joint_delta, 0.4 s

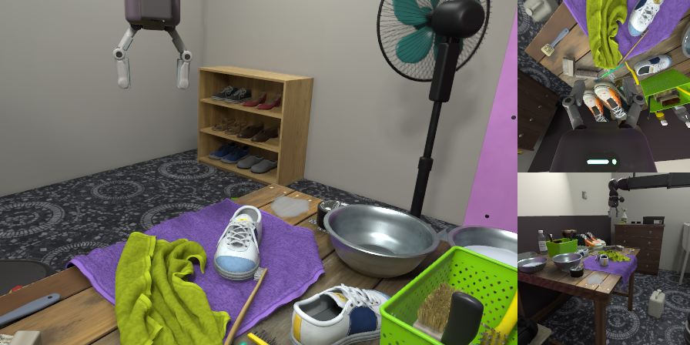R joints 39 177 206 0 -90 36, 719 -544 299, 0 0 -100, 97 26 0, 54. Torso joints 686. Camera 802 -1044 368, 9 94 -33, 100 -7 6

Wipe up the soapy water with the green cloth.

T460
